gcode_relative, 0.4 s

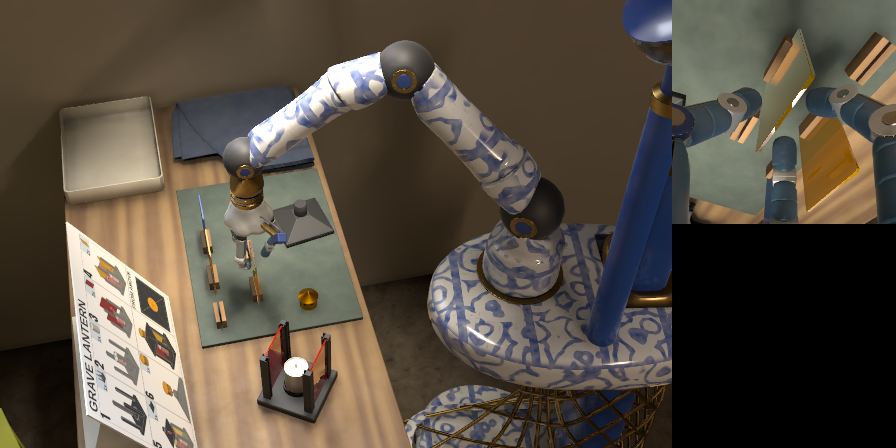R 564 -80 948, 2 -1 -100, 98 20 1, 34, tips 0 -25 147, 22 13 147, -22 13 147. Base. Camera 426 1212 2384, -1 -69 -73, -100 3 -1

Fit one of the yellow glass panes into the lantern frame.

G91 G1 X0.5 Y0.0 Z-5.9 A0.1 B0.5 C0.2 S34.3
